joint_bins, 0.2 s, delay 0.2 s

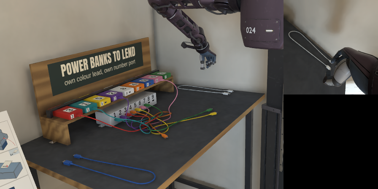R joints -66 106 -72 106 -41 -19 -59, -155 -538 986, 0 0 -100, -94 -34 0, 15, tips 14 20 90, 14 59 92, 6 37 62, -9 34 55, -18 33 50. Torso joints 813. Base. Camera 836 576 1322, -47 -84 -29, -86 51 -9

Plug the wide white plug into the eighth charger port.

132 100 123 113 136 119 112 45 128 128 128 128 128 128 128 128 128 128 128 128 128 128 128 128 128 128 128
